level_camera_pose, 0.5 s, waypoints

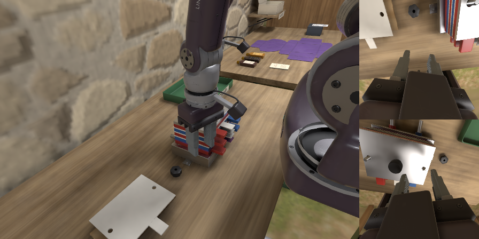R 86 315 647, 1 100 1, 17 -1 99, 50. L 32 354 414, 0 100 0, 80 0 60, 41. Base. Camera 1324, -3 56 83, 100 6 0
R521579412501600501517499599050 L508589354500600500580500560041 B500500500

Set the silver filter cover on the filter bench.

R514584399501600499555500583050 L514589350500600500556500583041
